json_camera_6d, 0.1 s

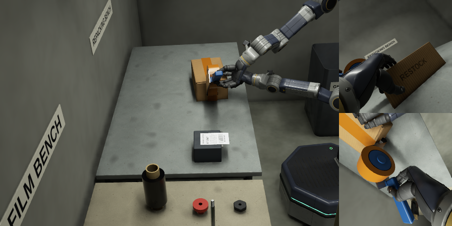R 206 -152 1829, -97 23 2, 20 80 56, 11, tips 27 36 122, 18 67 126, 5 57 125, -12 51 120, -27 54 109. L 289 -170 2065, -69 31 65, 57 79 23, 76, tips 15 -1 124, 21 -92 125, 4 -93 125, -13 -93 121, -27 -95 107. Base. Camera 1113, -8 -83 -56
{"right": {"position": [0.206, -0.152, 1.829], "rotation": [-0.120, -0.552, 0.825, 0.203, 0.800, 0.564], "gripper": 0.011, "thumb": [0.027, 0.036, 0.122], "index": [0.018, 0.067, 0.126], "middle": [0.005, 0.057, 0.125], "ring": [-0.012, 0.051, 0.120], "little": [-0.027, 0.054, 0.109]}, "left": {"position": [0.289, -0.170, 2.065], "rotation": [0.445, -0.531, 0.721, 0.569, 0.789, 0.231], "gripper": 0.076, "thumb": [0.015, -0.001, 0.124], "index": [0.021, -0.092, 0.125], "middle": [0.004, -0.093, 0.125], "ring": [-0.013, -0.093, 0.121], "little": [-0.027, -0.095, 0.107]}, "base": [0.000, 0.000, 0.000]}

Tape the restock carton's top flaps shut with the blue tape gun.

{"right": {"position": [0.203, -0.173, 1.835], "rotation": [-0.113, -0.469, 0.876, 0.208, 0.851, 0.482], "gripper": 0.000, "thumb": [0.009, 0.063, 0.108], "index": [0.020, 0.041, 0.117], "middle": [0.005, 0.048, 0.121], "ring": [-0.012, 0.051, 0.120], "little": [-0.027, 0.055, 0.109]}, "left": {"position": [0.290, -0.165, 2.067], "rotation": [0.444, -0.532, 0.721, 0.581, 0.783, 0.221], "gripper": 0.061, "thumb": [0.015, -0.001, 0.124], "index": [0.020, -0.085, 0.126], "middle": [0.004, -0.087, 0.126], "ring": [-0.013, -0.093, 0.122], "little": [-0.027, -0.095, 0.107]}, "base": [0.000, 0.000, 0.000]}
